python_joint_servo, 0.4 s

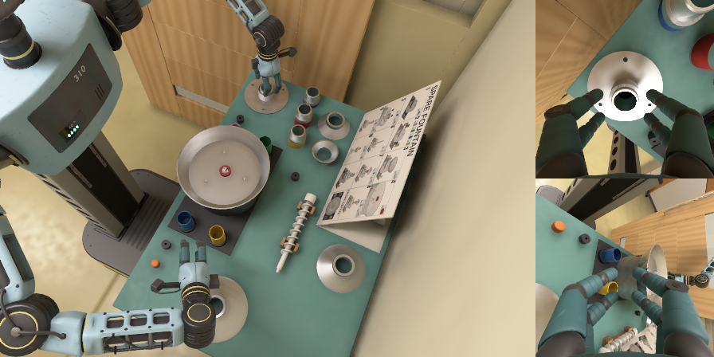R joints 59 43 -73 75 125 -91 -88, 414 -130 170, -53 65 -55, -12 58 80, 18, tips 19 -17 131, 19 17 131, -19 17 131, -19 -17 131. L joints 95 92 -128 106 -100 59 -28, 341 464 67, 0 0 -100, 71 -71 0, 55, tips 19 36 131, 19 -36 131, -19 -36 131, -19 36 131. Torso joints 737. Base. Camera 672 -285 1143, -16 38 -91, 91 42 1
right.servo_j([1.022, 0.746, -1.276, 1.308, 2.185, -1.594, -1.530])
right.gripper.move(0.018)
right.move_thumb(0.019, -0.017, 0.131)
right.move_index(0.019, 0.017, 0.131)
right.move_middle(-0.019, 0.017, 0.131)
right.move_ring(-0.019, -0.017, 0.131)
left.servo_j([1.661, 1.609, -2.226, 1.851, -1.751, 1.031, -0.491])
left.gripper.move(0.055)
left.move_thumb(0.019, 0.036, 0.131)
left.move_index(0.019, -0.036, 0.131)
left.move_middle(-0.019, -0.036, 0.131)
left.move_ring(-0.019, 0.036, 0.131)
torso.move(0.737)
base.move(0.000, 0.000, 0.000)

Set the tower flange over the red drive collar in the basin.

right.move_thumb(0.018, -0.017, 0.130)
right.move_middle(-0.019, 0.018, 0.131)
left.servo_j([1.640, 1.582, -2.244, 1.832, -1.751, 0.990, -0.480])
left.gripper.move(0.056)
left.move_index(0.019, -0.037, 0.131)
